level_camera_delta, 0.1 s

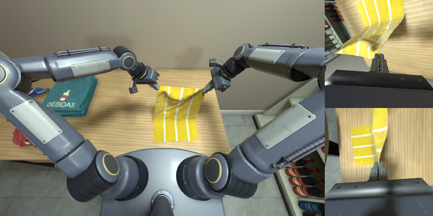R 213 529 402, -42 91 0, 0 0 100, 2. L -29 513 409, 47 87 12, -85 41 34, 2. Base. Head 0 60. Camera 1591, 0 87 49, 100 0 0

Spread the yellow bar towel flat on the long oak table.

R500524525500500500498 L500524527500496500498 B500500500 E500500
